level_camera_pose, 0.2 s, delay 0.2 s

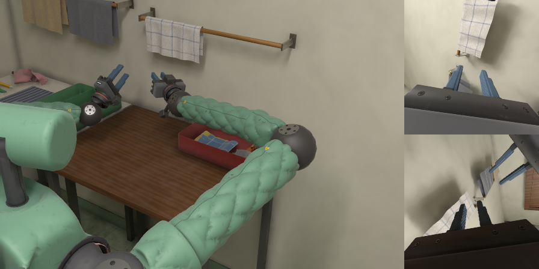R -149 629 1579, -43 -12 89, -89 -13 -45, 25. L -288 638 1636, 48 -50 72, 28 87 41, 40. Camera 903, 1 48 88, 100 -2 0
R463657645457488589411487455025 L428660659548450572528587541040

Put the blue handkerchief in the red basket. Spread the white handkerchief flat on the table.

R464656646461483591411480458040 L428659660548450572528586541040
